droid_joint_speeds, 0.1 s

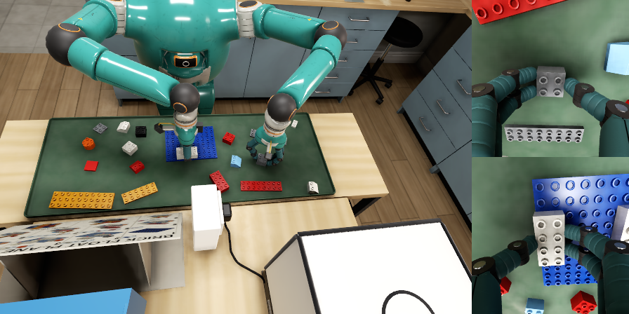R joints 136 43 -95 85 -67 81 66, 530 -16 36, -2 0 -100, -100 -1 2, 25, tips 0 -21 144, 12 21 146, -12 21 146. L joints 132 69 -100 91 -71 81 -66, 566 222 29, 0 0 -100, -38 -93 0, 29, tips 0 24 145, 12 -22 146, -12 -22 146. Torso joints 356. Base. Camera 1027 -29 778, -52 18 -83, 15 98 12

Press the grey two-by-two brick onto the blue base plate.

[0.00, 0.02, 0.00, 0.02, 0.00, 0.00, 0.01, 0.92, 0.000, 0.000, 0.000, 0.000, 0.000, 0.000, 0.000, 0.000, 0.000, 0.00, 0.00, 0.00, 0.00, 0.00, 0.00, 0.00, 0.91, 0.000, -0.109, -0.073, 0.000, 0.085, -0.039, 0.000, 0.082, -0.041, 0.000, 0.000, 0.000, 0.00]
